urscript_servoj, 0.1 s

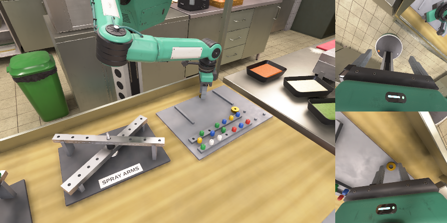R joints 76 43 -95 105 -105 78 33, 544 -191 26, 0 0 -100, -52 85 0, 40. L joints 110 24 -80 123 -65 94 -78, 371 27 353, 1 0 -100, 0 -100 0, 110. Torso joints 714. Base. Camera 823 -899 549, -42 64 -65, 83 56 1
servoj([1.3192, 0.7488, -1.6631, 1.8413, -1.8280, 1.3690, 0.5768]) # right
rq_move(163) # right
servoj([1.9240, 0.4142, -1.4045, 2.1430, -1.1416, 1.6430, -1.3694]) # left
rq_move(0) # left
set_torso([0.714])
set_base([0.000, 0.000, 0.0000])

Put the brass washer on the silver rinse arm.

servoj([1.3114, 0.7483, -1.6660, 1.8376, -1.8356, 1.3618, 0.5763]) # right
set_base([0.000, 0.000, 0.0001])
